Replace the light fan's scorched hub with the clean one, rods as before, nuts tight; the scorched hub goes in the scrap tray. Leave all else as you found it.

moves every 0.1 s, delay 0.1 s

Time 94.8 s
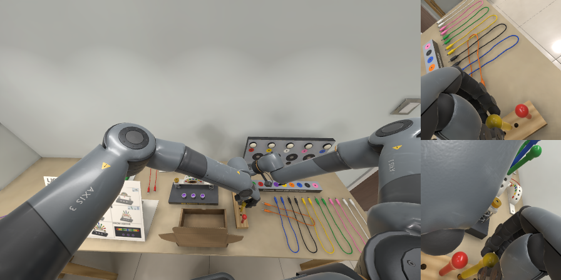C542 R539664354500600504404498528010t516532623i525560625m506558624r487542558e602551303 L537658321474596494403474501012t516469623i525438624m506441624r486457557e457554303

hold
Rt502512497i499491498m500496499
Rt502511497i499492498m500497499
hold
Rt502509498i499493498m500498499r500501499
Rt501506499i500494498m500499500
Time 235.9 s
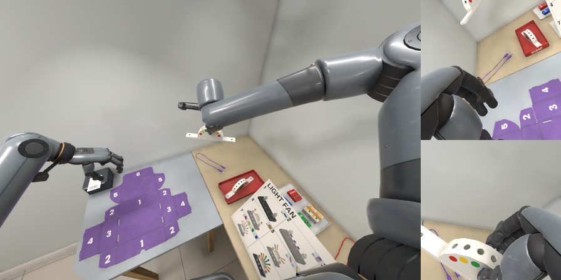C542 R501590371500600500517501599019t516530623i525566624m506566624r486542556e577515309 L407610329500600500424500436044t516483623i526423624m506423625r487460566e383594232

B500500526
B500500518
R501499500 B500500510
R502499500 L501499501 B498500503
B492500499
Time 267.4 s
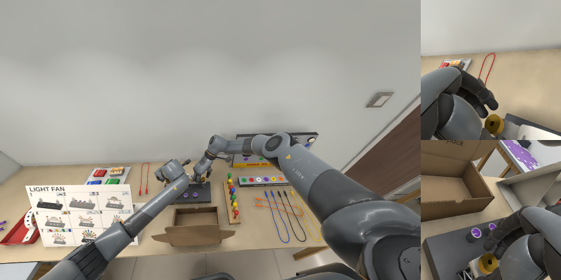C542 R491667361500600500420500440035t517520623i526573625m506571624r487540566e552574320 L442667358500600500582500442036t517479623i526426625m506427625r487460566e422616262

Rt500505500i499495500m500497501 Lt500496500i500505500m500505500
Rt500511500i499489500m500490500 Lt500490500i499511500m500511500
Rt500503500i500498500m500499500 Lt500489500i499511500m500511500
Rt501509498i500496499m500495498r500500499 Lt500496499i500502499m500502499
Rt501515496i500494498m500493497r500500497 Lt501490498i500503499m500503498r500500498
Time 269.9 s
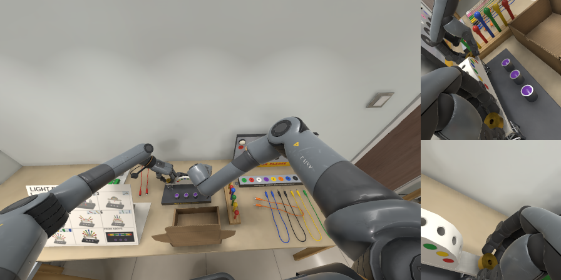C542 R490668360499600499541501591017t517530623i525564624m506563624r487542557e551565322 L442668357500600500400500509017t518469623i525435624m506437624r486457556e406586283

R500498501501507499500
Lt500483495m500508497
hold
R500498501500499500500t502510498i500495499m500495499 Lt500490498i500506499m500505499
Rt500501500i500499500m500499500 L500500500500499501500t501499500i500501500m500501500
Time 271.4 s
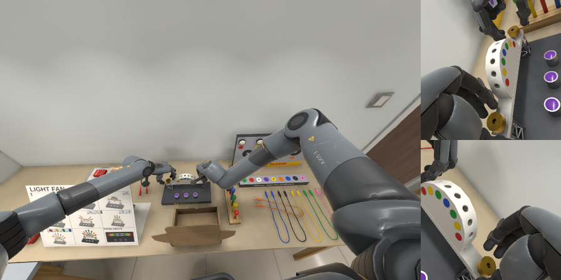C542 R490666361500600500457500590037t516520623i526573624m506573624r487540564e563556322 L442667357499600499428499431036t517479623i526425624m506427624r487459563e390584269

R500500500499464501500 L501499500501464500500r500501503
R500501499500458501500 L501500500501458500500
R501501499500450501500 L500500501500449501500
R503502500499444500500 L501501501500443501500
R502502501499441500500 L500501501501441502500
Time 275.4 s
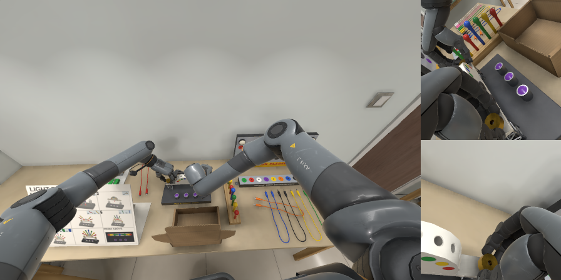C542 R490668360499600500545500590017t516529623i525564624m506562624r487542556e550565321 L442668357501600500401501514017t518469623i525435625m506437624r486457556e408586284

Rt503518494r500501500
Rt503513497i500494498m500494498
Rt502509498i500496499m500496499 Lt500489497i500507498m500505498
Rt500502500i500499500m500499500r500499500 Lt500497500i500501500m500501500
R499499500500499500500t500499500i500501500m500500499 L500501499500499500500t500501500i500499500m500499500
R499499500500498500500t500499500i500501500m500501500 L500501500500498500500t500501500i500498500m500498500
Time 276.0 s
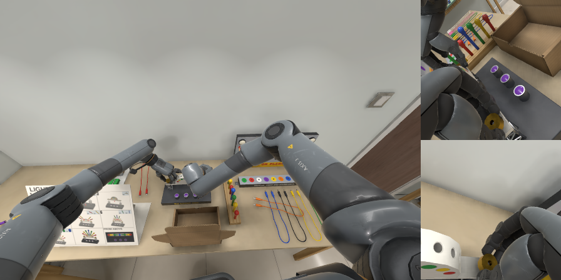C542 R490667361500600500545500589019t516528623i525565625m506564625r486542556e549565322 L442667357500600500401500515019t517471623i525435625m506437624r486457556e408586285

R499499500500491500500t500498499i500502499m500502499 L499501500500491500500t500501500i500498500m500498500
R500498500500471501500t500498500i500502500m500502500e518485502 L499500500500471501500t500502500i500497500m500497500
R500497499500456501500t500493500i501507500m500508499r500499503 L499498500500455501500t500507500i501493500m500492500r500501503
R501498498500455500500t500493500m500508500r500499505 L500497499501455500500i501493500m500492500r500501505e464491472
R501499498500461500500m500506500r500499507e520489500 L501498500501462500500r500501505
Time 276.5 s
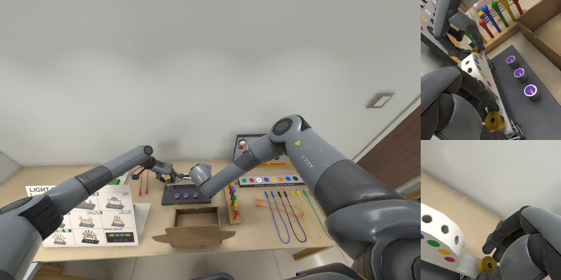C542 R490667361500600500500500600029t516523623i526570624m506569624r487541558e558559322 L442668357499600499405499468029t517476623i526429625m506430624r487458558e395584274

R502500499499465501500t501498500i500502500r500499506 L501499501501465500500i500499500r500501505e482495482
R501500501499466501500r500500505 L501499501500465500500r500501505e489509477
R501501501499466501500r500500503 L502500499500466500500r500501505
R501501499499466501500r500500502 L501500499501466500500t499501500
R501500499500462501500 L501500499501462500500
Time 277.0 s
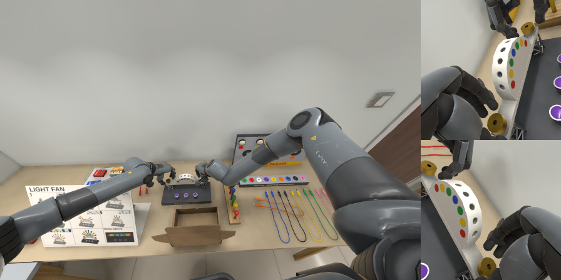C542 R490666360500600500438500579037t517520623i526573624m506573624r487540566e567557321 L443667357500600499444499417036t517479623i526426625m506426624r487459566e390589263

R501500500500454501500 L501500500501453501500
R502502501499446500500 L500500501501445501500
R503503502499442500500 L500500502501442501500
R502503502499441501500 L499502501500440501500
R500504499499441501500 L500503500499440501500e550524518
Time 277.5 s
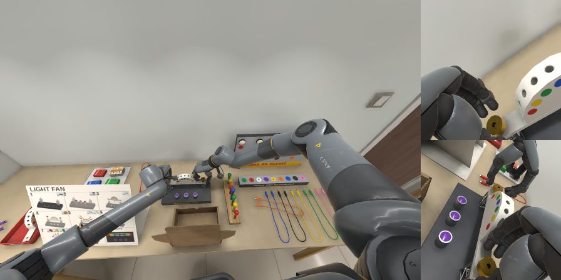C542 R491666362501600501400501496035t517520623i526573624m506571624r487540566e565567320 L443667358501600500534500406037t516480623i526427625m506426624r487459567e407611258

R499504498499448500500m500504501 L500503499499448502500
R497502498499469500500m500505501 L499501499500469502500
Rm500505501 L499501498
Rm500506501 L499500498499498501500
R498500498500500499500m500507502
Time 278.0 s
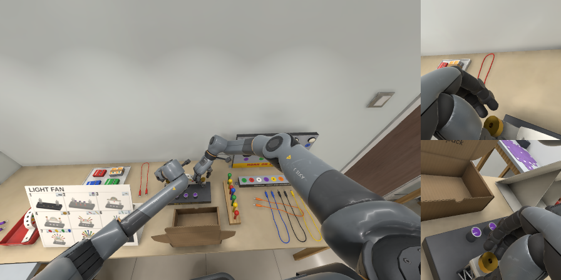C542 R491667361500600500420500440035t517520623i526573624m506569624r487540566e552574319 L442667358500600501582500443037t516480623i526427625m506426624r487459567e420614263

Rm500508502
Rt500503500i500497500m500500501 Lt500497500i500504500m500502500
Rt500509500i499492500m500492500 Lt500492500i499509500m500508500
Rt500512500i499489500m500493500 Lt500489500i499511500m500511500
Ri500496500 Lt500491500i499506500m500510500
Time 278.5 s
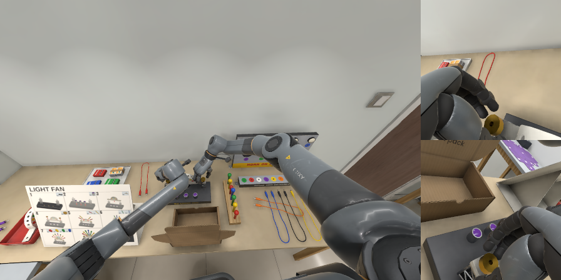C542 R491667361500600500420500440026t517525623i525568625m506567625r487540566e552574319 L442667358500600500582500443027t516475623i525432625m506431624r487459567e420614263

Rt500498500i500495500m500496500 Lt500502500i500505500m500504500
Rt500503499i500498499m500498499 Lt501497499i500503499
Rt501511496i500494498m500495497r500500497 Lt501489497i499507498m500503498r500500498
Rt502518495i499493498m500494497 Lt502480495i499509497m500507497r500500497
R501500500500506500500t501514496i500495498m500496498r500500497 L501500500500506500500t502482495m500506497
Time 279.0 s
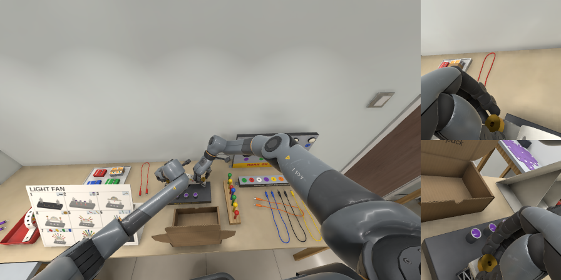C542 R491667361500600500420500440018t517528623i525564624m506562623r487540565e552574319 L443667358500600500582500443019t516472623i525437625m506437624r487459566e420614264

R500500499500527500500i499494499m500495499r500500497 L499500500500527500500t502482495i499510497m500507498r500500497
R499500499500548500500i499493498r500500497 L499500500500548499500t502482494i499511497r500500497e455486480
R499499499501558500500t502513496r500500497 L499500499500558499500t503479493m500508497
R498499499501559500500t502516496i499492498m500493498r500500497 L499501500500559499500r500500497
R498498499500557500500t503518495i499491498m500492497 L498501500500558498500t502480494e459463500
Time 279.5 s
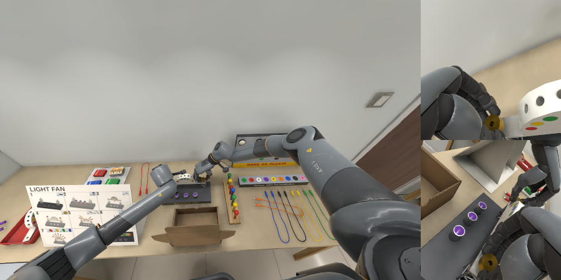C542 R490668361501600500400501508018t516529623i525563624m506563624r487540561e570565320 L443668358499600499524500403017t517471623i525437625m506438624r487459561e400606257

R498499499500554500500t503519494i499491497r500501497 L499501500500555498500i499511496r500499497
R499499499500547500500t504521494i499490497m500490496 L498501500500547499500
R499499500500538500500t505521494 L498501500500539499500
R499499500501534499500r500501499e486497503 L498501500500535499500r500499498
R499499499501533499500e492508501 L497501500500533499500
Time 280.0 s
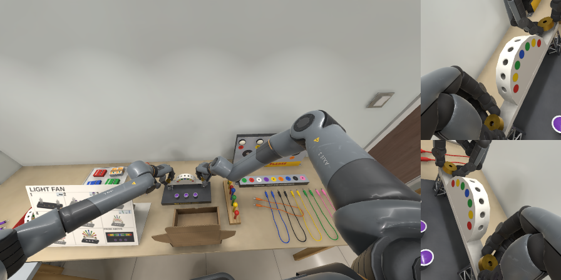C542 R490668361499600499442500581017t516529623i525563625m506562624r487541557e565557322 L443668357500600500440500420017t517471623i525438625m506438623r487458558e390585267

R499499499500533499500 L497501501499532500500
R499499500500533499500 L498501501499533500500
R498499500500533499500t503519494i499488496m500489496r500501500 L498500500500534499500e519512515
R498499500500540499500 L498501500500541499500
R498499501500549499500e469518499 L499501500499550499500
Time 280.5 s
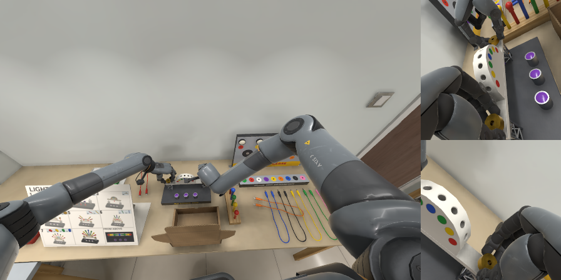C542 R490667361499600500502500600017t517530623i525564625m506562625r486542557e558564322 L442668357500600500405500470017t518470623i525437625m506438624r486458556e398585277

R499499500500540499500 L499500500499541499500
R499499500500519499500 L500500499499520499500
L500500499
Rt502514496i499492498m500493497
R499499499500500500500t503516495i499491497m500492496
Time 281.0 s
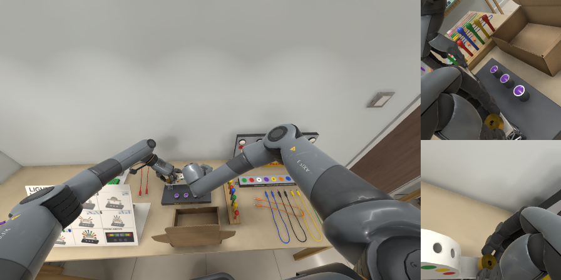C542 R490668360500600500546500589017t517529624i525563625m506562625r486543557e551568321 L442668357501600500401501516017t517470623i525437625m506438624r486458556e408586285

Rt503518494i499489497m500491496 Lt500481494i499513496
Rt503520493i499488496m500490495
L501500499
hold
hold
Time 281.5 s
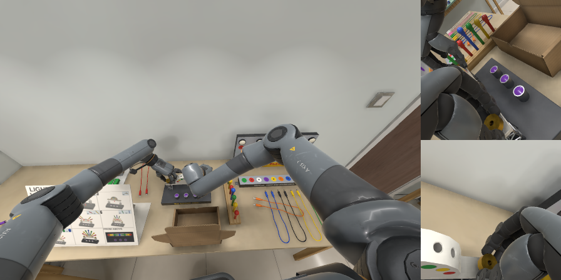C542 R490668360500600500546500589017t517530623i525564625m506562624r486543557e551568321 L442668357500600500401500516017t516471623i525437625m506438624r486458556e408586285

Rt502514496i499492497m500493497 L500501500500499500500t501486496i499508498m500505498
R499499500500499500500t501504499i500498499m500498499 Lt500496499i500502499m500502499
R499499500500498500500t500499500i500501500m500501500 L500500499500498500500t500501500i500499500m500499500
R499498500500494500500t500499500i500501500m500501500 L500500500500494500500t500501500i500499500m500499500
R499497500500475500500t500498500i500502500m500501500 L500500501500475501500t500501500i500498500m500498500
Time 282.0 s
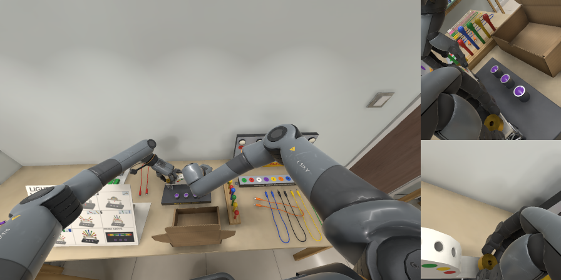C542 R490668360500600500543500590020t517528623i525565625m506564625r486543557e552567321 L442668357500600500401500513020t516473623i525436625m506437624r486458556e407586284

R499497500500457501500t500498500i500502500m500502500e527480502 L499499501500457501500t500502500i500498500m500498500
R500497498500455501500t500494500i501506500m500507500r500499502 L499497499501454501500t500506500i501493500m500494500r500501502
R502499498500460500500t500492500i501507500m500509500r500499505e524485499 L500497499501459500500t501507500i501491499m500492500r500501505
R502500499499463501500t500494500m500507500r500499505 L500499500501463500500t501505500i501492499r500502507e481497479
R501501500499464501500t500497500r500499505 L501500501501465500500i500497500r500502506e489511477
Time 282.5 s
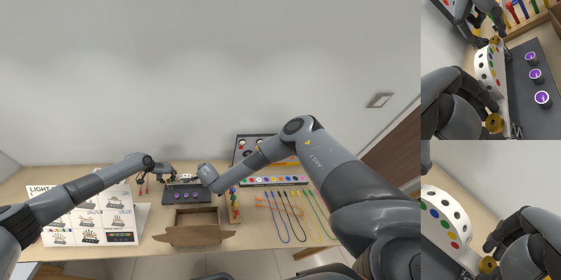C542 R490666361500600501474500597034t517521624i526572625m506572625r487542560e564559322 L442667357499600499417499445034t516479624i526428624m506430624r487459560e391584270

R501501501499465501500r500499505 L502500500501465500500r500501505
R501500500500465500500r500499504 L501499500501465500500
R501500500500462501500t500501500r500499503 L501499500501462500500i500501500m500499501r500499502
R501500500499454501500 L501500500500453500500
R502501501499446501500 L500501501500445501500r500500501
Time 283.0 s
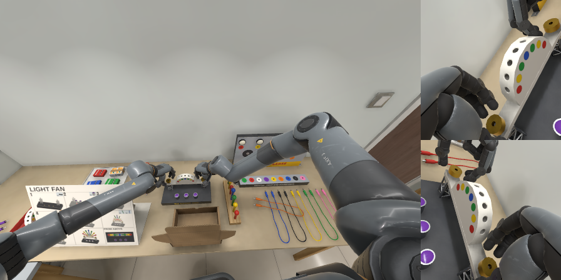C542 R490666360500600500418500557037t517520624i526573625m506574625r487540566e571560320 L443667357501600499471499404037t517480623i526426625m506427624r487460566e394599258

R502502502499443501500 L500501502501441502500
R502503502499441500500 L500501501501440502500
R500504499499441500500m500501500 L499502500500441502500e551524517
R499504499499448500500 L499503499499448502500
R497502499499470500500m500504501 L499501499499469501500
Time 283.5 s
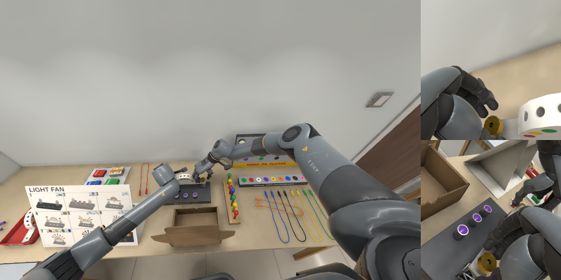C542 R491667361500600501411500455035t517520624i526573625m506570624r487540566e554571320 L442667358501600501570500429037t517480623i526426625m506426625r487460567e418615261

R497501499499490500500m500505501 L500501498499489501500
hold
R498500498m500506501
Rm500506501 L499500500
Rm500506501
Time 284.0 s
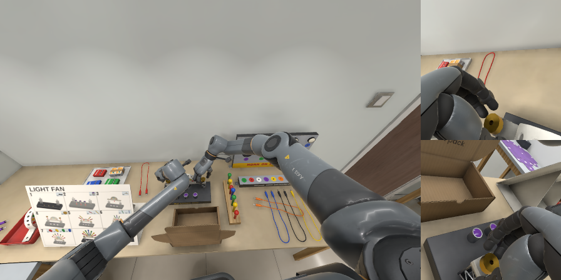C542 R491667361500600500420500440035t517520624i526573625m506571624r487540566e551573320 L443667358500600500582500443037t517480623i526426625m506426625r487460567e421616263

Rm500506501 L498500501
Rm500506501 L498500501
Rm500506501
Rm500506501
hold
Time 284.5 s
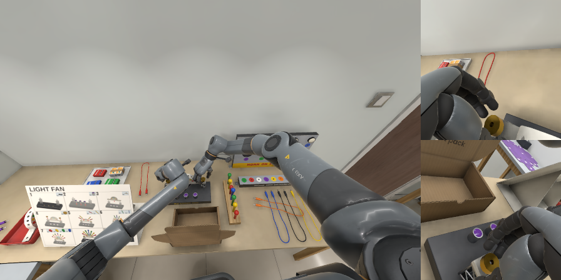C542 R491667361500600500420500440036t517521624i526573625m506572625r487540566e551573320 L442667358500600500582500443037t517480623i526426625m506427625r487460567e421615263

Rt500501500i500499500m500505501 Lm500501500
Rt500506500i499494500m500496500 Lt500494500i499506500m500507500
Rt500512500i499488500m500489500 Lt500488500i499512500m500512500
Rt500504500i500498500m500498500 Lt500498500i500501500m500501500
Rt501511497i500495498m500495498r500500498 Lt501493498i500503499m500504498r500500499
Rt501517495i500494498m500493497r500500497 Lt501487496i500504498m500504497r500500497
R499500500t501518495i499492498 Lt502479494i499510497m500510496
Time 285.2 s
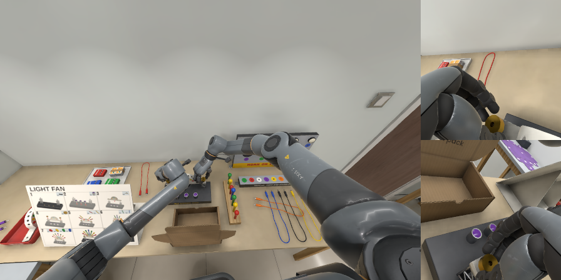C542 R491667361500600500420500440019t517530623i525565624m506565623r487540565e551573320 L443667358500600500582500443021t517472623i525434624m506435623r487460566e421615263

Rt501518494i499492498m500493497r500500497 Lr500500497
Rr500500497 Lm500507498r500500497
R498500499500516499500t502519494i499491498m500492497 L498500501501515500500t503482495i499507499m500508498r500500497
R498500499500539499500r500500497 L498500501501539499500r500500497e462491484
R498499499501554500500 L498500501500555499500i500506499r500500497
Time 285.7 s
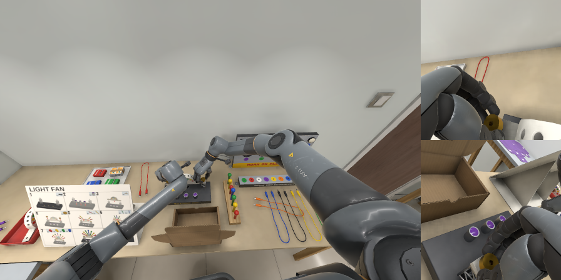C542 R490668361501600500407501464017t517530623i525563624m506564623r487540561e558569321 L442668358500600500564500423017t517471623i525437624m506438623r487460561e414614259

R498499500501559500500 L498501501500560499500t502481494m500506497
R498499500500559500500r500501498 L498501501500559499500t501481494r500499498e455467495
R498499500500557500500 L498501501500557499500
R498499500501551500500 L498501501500552498500
R499499501501542500500t504520494r500501499 L498501501500543498500t500481494m500505498r500499499
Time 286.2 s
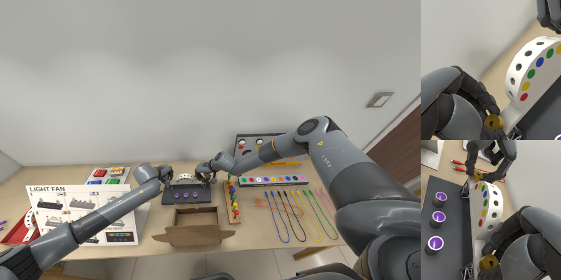C542 R490668361500600500422500563017t516530623i525563624m506564624r487541558e569560321 L443668357499600499464499407017t518471623i525437624m506438623r487459558e392596260

R499499501500536500500 L497501502500537499500
R499499501500535499500e485497503 L497501502500534499500
R499499501500535499500t504519494r500501499 L497501502500534499500r500499499
R499499501500535499500e480503503 L497501502500535500500
R499499501500535499500 L498500502500536500500
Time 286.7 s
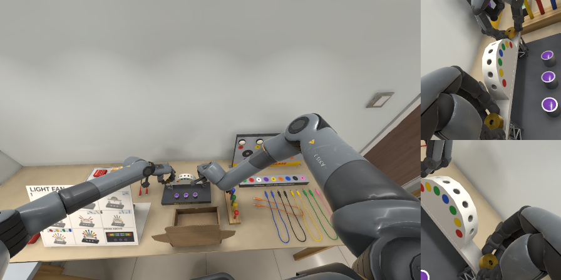C542 R490668361499600499478500598017t517531623i525564625m506564624r486542557e562560322 L442668357499600500415499448017t518469623i525435624m506437623r486457557e392584272

R499499501501540499500e476510501 L499501502500541499500
R499499502500548499500 L499501502500549499500t499484495i499509497m500507498
R499499501500543499500 L500500501500544499500
R500499500500524498500e484508498 L500500501499524499500
hold
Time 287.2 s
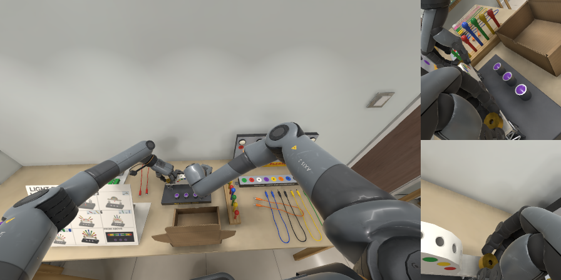C542 R490668360500600500545500589017t517531623i525564625m506564624r486543556e551567321 L442668357501600500401501515017t518469623i525435624m506436624r486457557e408586285

R500498500 L501500500
R500498500500500500500
hold
Rt501510497i500494498m500495498 Lt500491498i500505499m500505499
R500499500500499500500t500501500i500499500m500499500 Lt500499500i500501500m500501500
R500499501500498500500t500499500i500501500m500501500 L500501501500499500500t500501500i500499500m500499500
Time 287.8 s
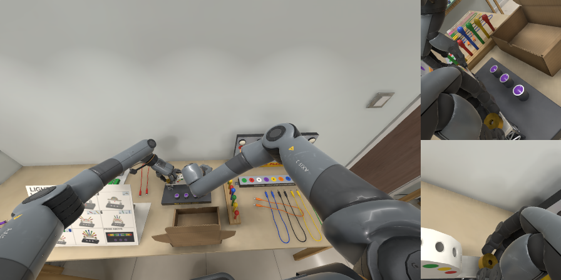C542 R490668360500600500545500589018t517530623i525565625m506565624r486543556e551567321 L442668357500600500401500515018t517470623i525435624m506436624r486457557e409586285

R500499500500498500500t500499500i500502500m500502500 L500501501500497500500t500501500i500498500m500498500
R500499500500488500500t500499500i500502500m500502500 L500500500500487501500t500502500i500498500m500497500
R500498500500467501500t500498500i500503500m500503500e519484503 L499499501500467501500t500502500i500497500m500497500
R500497499500454501500t500492500i501507500m500507500r500499503 L499498500501454501500t500507500i501493500m500494500r500501503e458494468
R501498498499457500500t500491499r500498506 L500497499501457500500i501493500m500494500r500502506
